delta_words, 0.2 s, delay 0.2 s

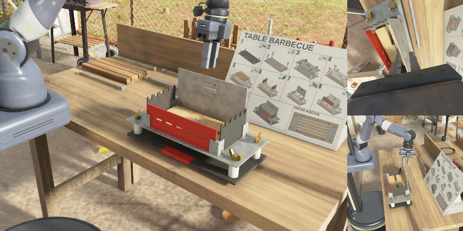R 106 344 1019, -11 98 -13, 63 17 76, 24. Base. Camera 582, 1 45 89, 100 -2 0

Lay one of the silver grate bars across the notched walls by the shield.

R right 15 down 62 away 41 tipnear 2 tipleft 2 B500500500
